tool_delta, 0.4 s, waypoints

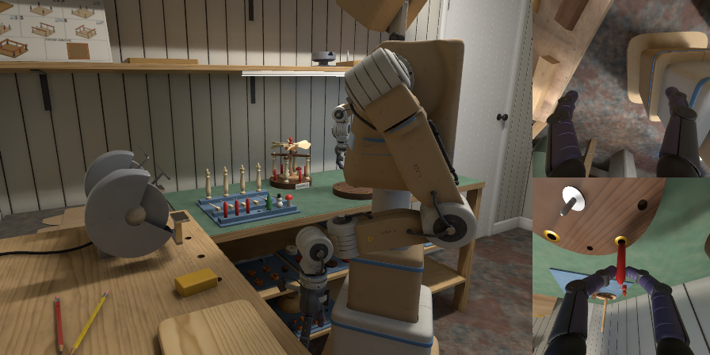R 389 382 1696, 24 87 43, -89 1 46, 9, tips 0 -13 146, 0 12 146. L 97 558 696, 0 100 0, 40 0 92, 126, tips 0 75 146, 0 -74 147. Base. Camera 1263, 0 24 97, 100 1 0

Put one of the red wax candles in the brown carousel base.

R502500506499500499491t500522488i500469482 L500499500500500500500 B500500500
